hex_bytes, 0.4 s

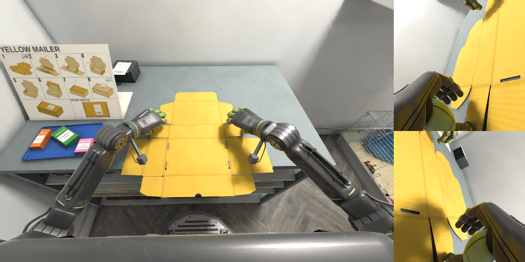R 168 503 397, 6 84 53, -78 -30 56, 47, tips 14 15 124, 21 77 125, 4 77 125, -12 78 122, -28 80 110. L -169 505 396, -7 85 53, -76 30 -58, 46, tips 14 -16 125, 21 -77 125, 4 -78 125, -12 -78 122, -27 -80 110. Base. Head -1 54. Camera 535, 0 81 59, 100 0 0

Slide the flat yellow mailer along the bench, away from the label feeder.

7E68117DC800800800ACE7FD80B7F48008008008008008008008008008008008007ED7EB7E1800800800AAB8087FF7F3800800800800800800800800800800800800800800800800800
